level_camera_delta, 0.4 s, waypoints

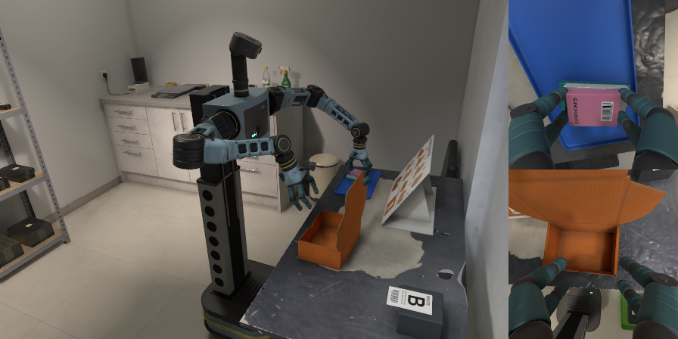R 143 629 1124, 43 90 -8, -42 12 -90, 69, tips 18 -43 131, 19 43 131, -19 43 131, -19 -43 131. L 467 805 1676, 0 100 0, -76 0 65, 65, tips 19 40 131, 19 -41 131, -19 -40 131, -19 40 131. Base. Camera 856, -3 41 91, 100 7 0

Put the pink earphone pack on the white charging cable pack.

R500500500500500500500t500500500i500500500m500500500r500500499 L500500501500500500507t500503500i500497500m500497500r500503500 B500500500
